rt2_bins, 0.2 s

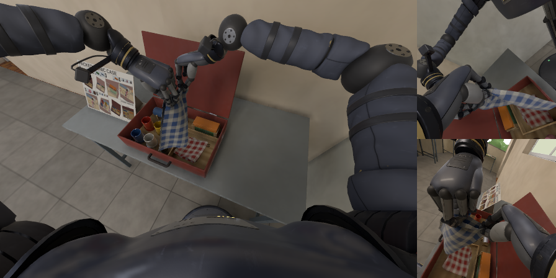R 534 64 407, -17 29 -94, 54 83 15, 0, tips 17 44 124, 25 50 126, 6 46 125, -10 43 56, -22 42 51. L 461 101 414, 11 -24 -96, 47 87 -16, 0, tips 13 -41 124, 24 -47 124, 7 -53 126, -10 -43 56, -22 -42 51. Base. Head -3 58. Camera 119 -2 726, 53 -3 -85, -5 -100 0

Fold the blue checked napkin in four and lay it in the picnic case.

0 131 133 129 124 121 128 254 128 128 128 128 128 128 128 128 128 128 128 128 128 128 128 131 133 128 129 130 128 255 128 128 128 128 128 128 128 128 128 128 128 128 128 128 128 128 128 128 128 128
